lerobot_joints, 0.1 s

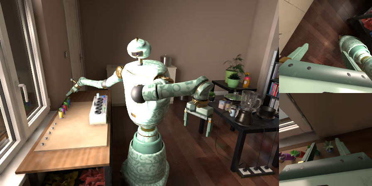R joints 12 54 46 49 76 -58 -21, 385 -843 140, 66 -40 -64, -51 -86 0, 64. L joints 106 15 73 114 33 128 3, 212 580 342, 0 0 -100, 0 -100 0, 110. Torso joints 272. Base. Camera 878 970 772, -59 -73 -33, -78 62 1
{"right_j1.pos": 12.0, "right_j2.pos": 54.0, "right_j3.pos": 45.7, "right_j4.pos": 48.7, "right_j5.pos": 76.2, "right_j6.pos": -58.4, "right_j7.pos": -21.4, "right_grip.pos": 58, "left_j1.pos": 106.0, "left_j2.pos": 15.0, "left_j3.pos": 72.5, "left_j4.pos": 114.1, "left_j5.pos": 32.8, "left_j6.pos": 127.5, "left_j7.pos": 3.4, "left_grip.pos": 100, "t1.pos": 272.4, "forward.pos": 0.0, "left.pos": 0.0, "turn_left.pos": 0.0}

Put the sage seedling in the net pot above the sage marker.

{"right_j1.pos": 13.3, "right_j2.pos": 54.1, "right_j3.pos": 44.9, "right_j4.pos": 46.5, "right_j5.pos": 76.5, "right_j6.pos": -57.7, "right_j7.pos": -23.5, "right_grip.pos": 58, "left_j1.pos": 106.0, "left_j2.pos": 15.0, "left_j3.pos": 72.5, "left_j4.pos": 114.1, "left_j5.pos": 32.8, "left_j6.pos": 127.6, "left_j7.pos": 3.4, "left_grip.pos": 100, "t1.pos": 272.4, "forward.pos": 0.1, "left.pos": 0.0, "turn_left.pos": 0.0}
